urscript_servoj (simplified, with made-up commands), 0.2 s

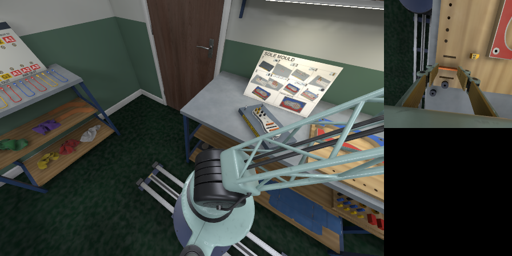R joints 149 38 95 0 47 -149, -665 -418 64, 0 0 -100, 0 -100 0, 65. Torso joints 20. Base. Camera 23 147 595, 36 -52 -77, -83 -56 0
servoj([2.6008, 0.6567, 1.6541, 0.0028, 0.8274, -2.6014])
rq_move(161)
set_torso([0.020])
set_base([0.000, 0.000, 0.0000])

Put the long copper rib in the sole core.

servoj([2.5736, 0.6050, 1.7123, 0.0028, 0.8203, -2.5306])
rq_move(175)
set_base([0.000, 0.000, 0.0001])
